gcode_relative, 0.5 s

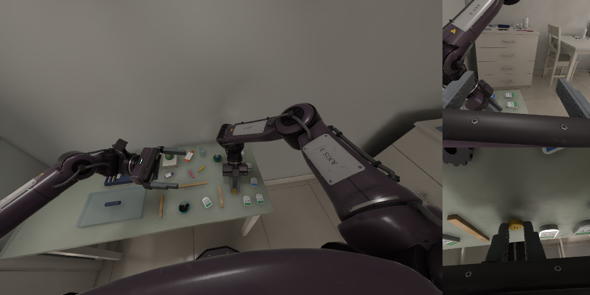R 410 -117 20, -64 8 -76, -11 -99 0, 19. L 398 85 272, -19 -98 -7, -98 19 -2, 110. Base. Head -9 50. Camera 133 -10 667, 64 -10 -77, -15 -99 0

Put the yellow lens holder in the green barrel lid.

T1 G91 G1 X22.6 Y4.1 Z46.4 A3.5 B-15.5 C2.4 S0.3
